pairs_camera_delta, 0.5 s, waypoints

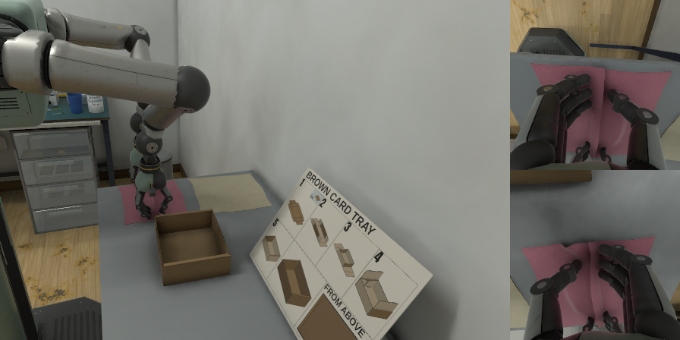R -327 129 1135, -9 89 45, -93 9 -36, 23, tips 0 -29 145, 23 14 146, 0 12 147, -23 11 147. L -394 52 1275, -9 89 44, 93 -9 36, 21, tips 0 27 145, 23 -15 146, 0 -12 147, -23 -11 147. Base. Camera 670, 8 -89 -45

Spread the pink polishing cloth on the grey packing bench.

R: position x=-2 y=+3 z=+1 rotation rx=-0.3 ry=-0.2 rz=+0.7 grip=-17 thumb thumb_x=+0 thumb_y=+8 thumb_z=-1 index index_x=+0 index_y=-8 index_z=+0 middle middle_x=+0 middle_y=-9 middle_z=+0 ring ring_x=+0 ring_y=-9 ring_z=+0 | L: position x=-2 y=+2 z=+1 rotation rx=-0.5 ry=-0.4 rz=+0.7 grip=-17 thumb thumb_x=+0 thumb_y=-10 thumb_z=-1 index index_x=+0 index_y=+9 index_z=+0 middle middle_x=+0 middle_y=+9 middle_z=+0 ring ring_x=+0 ring_y=+9 ring_z=+0 | base forward=+0 left=-1 turn_left=+0.0
